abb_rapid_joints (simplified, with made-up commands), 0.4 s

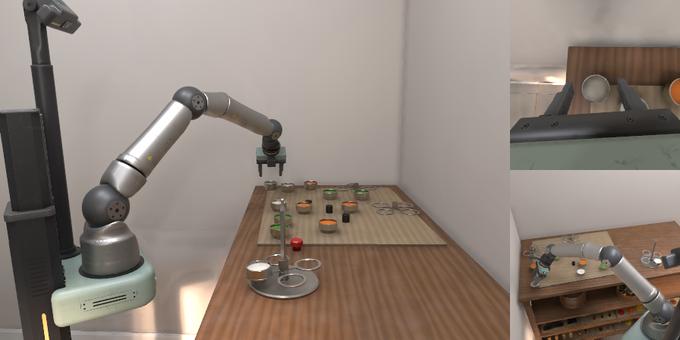R joints -21 43 -5 70 39 47 112, 697 313 77, 25 52 -82, 90 -44 0, 68. Torso joints 387. Base. Camera -73 -1094 406, 44 88 -19, 89 -45 -3
MoveAbsJ [-21.0,43.3,-4.9,70.4,39.4,47.4,111.7], v10, fine, tool0;
g_MoveTo 67.6;
Set_torso [387.5];
Set_base [0.0,0.0,0.0];

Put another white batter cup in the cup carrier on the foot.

MoveAbsJ [-20.5,45.6,-3.6,72.1,40.9,43.7,109.0], v100, fine, tool0;
Set_base [-0.1,-0.1,0.0];
